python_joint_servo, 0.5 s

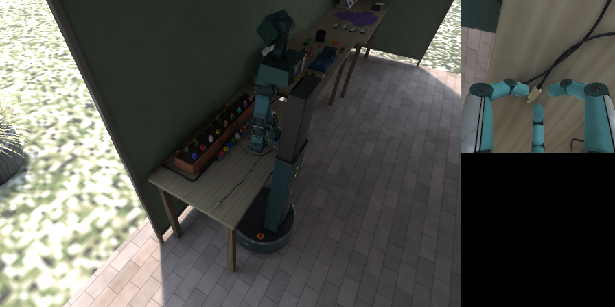R joints 79 -20 119 -37 -108 -82, 57 -165 835, 5 1 -100, 99 -10 5, 34, tips 0 -25 137, 22 13 136, -22 13 136. Torso joints 762. Base. Camera -397 1081 2154, 37 -57 -73, -85 -53 -1
arm.servo_j([1.371, -0.356, 2.076, -0.646, -1.882, -1.432])
arm.gripper.move(0.034)
arm.move_thumb(0.000, -0.025, 0.137)
arm.move_index(0.022, 0.013, 0.136)
arm.move_middle(-0.022, 0.013, 0.136)
torso.move(0.762)
base.move(0.000, 0.000, 0.000)

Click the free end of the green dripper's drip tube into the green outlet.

arm.servo_j([1.306, -0.349, 2.013, -0.682, -1.878, -1.358])
arm.move_thumb(0.000, -0.025, 0.136)
arm.move_index(0.023, 0.013, 0.137)
base.move(0.000, 0.000, 0.001)
